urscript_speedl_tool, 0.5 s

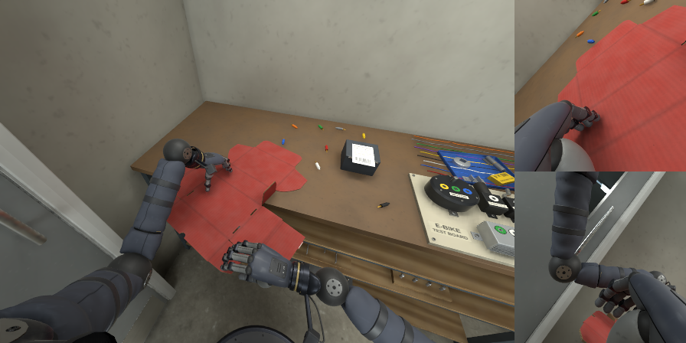R -55 513 169, -76 62 21, -60 -78 16, 48, tips 15 15 124, 21 78 125, 4 79 125, -12 79 122, -28 81 109. L -142 531 496, 1 100 2, -58 2 -82, 96, tips 15 12 123, 21 -106 124, 4 -106 125, -13 -107 122, -28 -104 102. Base. Head 8 45. Camera 1367, 0 71 71, 100 0 0

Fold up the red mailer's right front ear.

speedl(in_tool([-0.035, 0.081, 0.044, 0.06, 0.00, -0.01]), a=5) # right
rq_move(127) # right
set_thumb([0.000, 0.000, 0.000]) # right
set_index([0.000, 0.000, 0.000]) # right
set_middle([0.000, 0.000, 0.000]) # right
set_ring([0.000, 0.000, 0.000]) # right
set_little([0.000, 0.000, 0.000]) # right
speedl(in_tool([0.000, 0.000, 0.000, 0.00, 0.00, 0.00]), a=5) # left
rq_move(0) # left
set_thumb([0.000, 0.002, -0.001]) # left
set_index([0.000, 0.000, 0.000]) # left
set_middle([0.000, 0.000, 0.000]) # left
set_ring([0.000, 0.000, 0.000]) # left
set_little([0.000, 0.000, 0.000]) # left
set_base([0.000, 0.000, 0.000])
set_head([0.00, 0.00])
